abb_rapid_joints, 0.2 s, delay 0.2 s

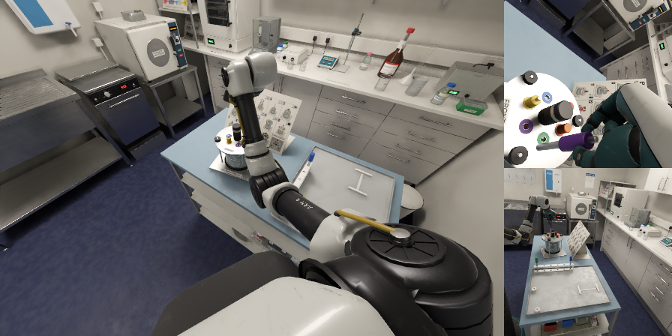R joints 49 1 97 1 -107 -19, 585 -253 324, 5 -20 -98, 97 25 0, 7, tips 15 32 124, 15 62 125, 7 45 63, -10 42 56, -22 41 51. Torso joints 449. Base. Head -25 50. Camera 63 -36 688, 58 -27 -77, -42 -91 0
MoveAbsJ [48.9,1.4,96.5,0.6,-106.7,-19.1], vmax, fine, tool0;
g_MoveTo 6.8;
Set_thumb [15.0,31.7,123.9];
Set_index [15.5,62.2,125.2];
Set_middle [6.7,44.8,63.1];
Set_ring [-10.4,42.3,56.0];
Set_little [-21.9,41.5,50.9];
Set_torso [449.4];
Set_base [0.0,0.0,0.0];
Set_head [-25.0,49.9];

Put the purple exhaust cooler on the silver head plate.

MoveAbsJ [49.9,-1.7,90.3,2.0,-101.8,-23.7], vmax, fine, tool0;
g_MoveTo 0.0;
Set_thumb [15.9,44.7,119.8];
Set_index [17.3,49.6,120.9];
Set_middle [6.6,44.8,63.1];
Set_ring [-10.5,42.2,56.5];
Set_little [-21.2,40.7,51.4];
Set_head [-24.9,49.9];
